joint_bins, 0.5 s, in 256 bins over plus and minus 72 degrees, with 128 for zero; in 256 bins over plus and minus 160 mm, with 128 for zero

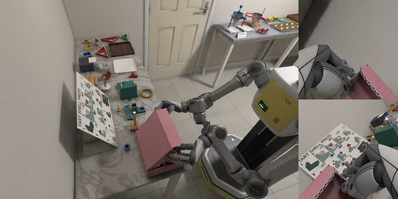R joints 40 13 -31 103 -26 -78 129, 762 -93 972, 84 45 -30, 48 -88 1, 3, tips 17 44 134, 28 64 138, 7 61 137, -11 47 60. L joints 40 16 -34 104 -30 -87 135, 746 126 972, 90 -31 -30, -33 -94 -1, 3, tips 18 -45 133, 29 -65 138, 8 -63 137, -12 -47 60. Torso joints 588. Base. Camera 940 428 1680, -17 -67 -73, -98 22 3

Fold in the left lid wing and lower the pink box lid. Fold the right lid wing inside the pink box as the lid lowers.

114 129 125 129 111 146 146 0 128 128 128 128 128 128 128 128 128 128 128 128 115 131 123 129 111 142 148 0 128 128 128 128 128 128 128 128 128 128 128 128 128 128 128 128
